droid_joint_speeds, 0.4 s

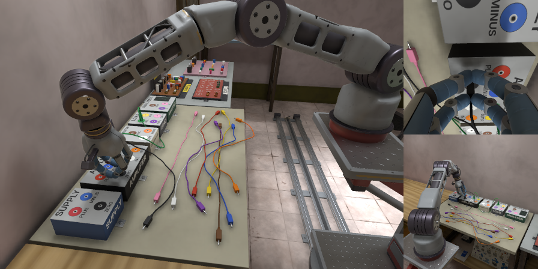R joints -25 67 50 -18 72 32, 943 241 87, 0 -32 -95, 100 0 0, 0, tips 18 -3 145, 18 7 146, -18 7 147, -18 -8 146. Torso joints 467. Base. Camera 659 776 514, 9 -86 -49, -99 -11 2

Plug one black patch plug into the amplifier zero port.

[0.00, -0.02, 0.00, 0.00, 0.01, 0.00, 0.85, 0.000, -0.069, 0.024, 0.000, 0.087, 0.037, 0.000, 0.098, 0.042, 0.000, -0.095, 0.041, 0.000, 0.000, 0.000, 0.000]
